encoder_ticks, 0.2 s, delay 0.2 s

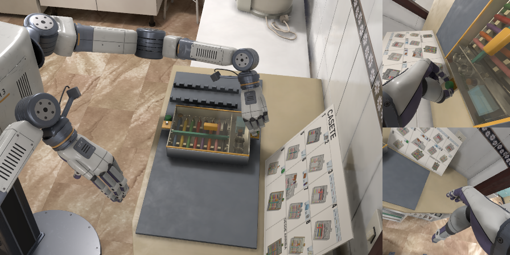R joints 95 48 -68 131 -108 101 -103, 450 -150 268, 0 0 -100, 100 0 0, 96, tips 15 -12 123, 21 106 124, 4 106 125, -13 107 122, -28 104 102. L joints 66 40 -51 53 92 -69 -82, 714 333 75, 32 9 -94, -24 97 1, 8, tips 16 -31 124, 15 -63 126, 7 -44 66, -10 -42 59, -22 -41 54. Torso joints 687. Base. Camera 840 -688 1078, -22 67 -71, 94 33 2
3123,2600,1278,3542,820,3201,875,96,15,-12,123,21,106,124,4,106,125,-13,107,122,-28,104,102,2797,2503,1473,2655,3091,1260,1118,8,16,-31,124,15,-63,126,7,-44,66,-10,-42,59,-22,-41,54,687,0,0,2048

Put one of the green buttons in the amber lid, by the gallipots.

3123,2599,1278,3543,820,3201,875,96,15,-12,123,21,106,124,4,106,125,-13,107,122,-28,104,102,2795,2503,1473,2654,3091,1260,1116,0,16,-33,123,16,-60,125,7,-44,66,-10,-42,59,-21,-41,53,687,0,0,2048
